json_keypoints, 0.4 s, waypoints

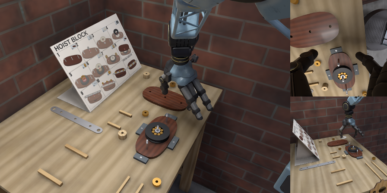R 596 52 101, 1 -10 -100, -100 0 -1, 103, tips 0 -69 176, 30 125 157, 0 57 178, -30 125 157. Camera 160 645 688, 56 -54 -63, -68 -73 2
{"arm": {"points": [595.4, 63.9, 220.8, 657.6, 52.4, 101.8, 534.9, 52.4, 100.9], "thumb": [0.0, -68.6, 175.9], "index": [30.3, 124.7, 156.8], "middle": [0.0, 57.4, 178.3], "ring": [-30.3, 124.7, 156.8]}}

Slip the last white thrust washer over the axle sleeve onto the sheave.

{"arm": {"points": [608.4, 1.5, 210.9, 654.3, -13.6, 91.5, 561.9, 0.3, 90.8], "thumb": [0.0, -54.6, 176.0], "index": [30.3, 124.7, 156.9], "middle": [0.0, 40.6, 178.2], "ring": [-30.3, 125.6, 156.7]}}
